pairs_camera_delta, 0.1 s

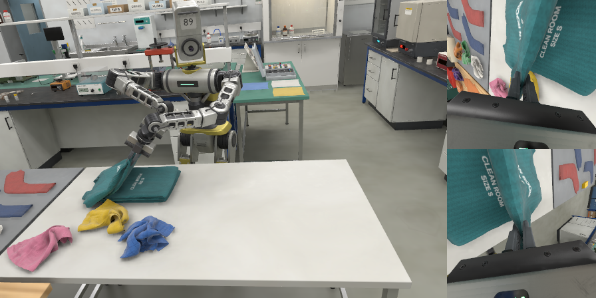R -372 -28 1517, -55 73 40, -83 -53 -17, 7. L -389 52 1353, -55 73 40, 83 53 17, 7. Base. Camera 1571, -8 -90 -42

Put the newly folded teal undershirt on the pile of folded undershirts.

R: position x=+19 y=+13 z=+6 rotation rx=+0.4 ry=+0.2 rz=+0.7 grip=-2 | L: position x=+18 y=+13 z=+4 rotation rx=+0.1 ry=+0.0 rz=+0.5 grip=-2 | base forward=+0 left=+0 turn_left=+0.0
